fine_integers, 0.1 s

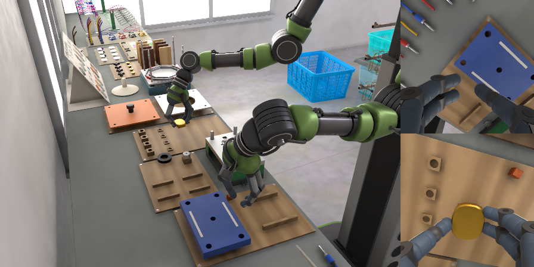R 576 -421 61, 0 0 -100, -94 -34 0, 36, tips 0 -27 145, 12 28 146, -12 25 147. L 597 168 166, 0 0 -100, 58 -82 0, 18, tips 0 18 145, 12 -17 146, -12 -17 146. Base. Camera 888 746 737, -28 -81 -52, -94 34 -3
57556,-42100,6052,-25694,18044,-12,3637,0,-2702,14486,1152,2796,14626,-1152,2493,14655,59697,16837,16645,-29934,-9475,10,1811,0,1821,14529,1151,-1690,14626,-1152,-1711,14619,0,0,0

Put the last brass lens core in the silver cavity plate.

55551,-37948,8801,-25540,18266,-9,2159,0,-1182,14041,1152,1655,14352,-1152,1248,14274,59704,16843,16639,-29947,-9480,11,1866,0,1846,14537,1152,-1723,14637,-1152,-1744,14630,-2,-5,-2
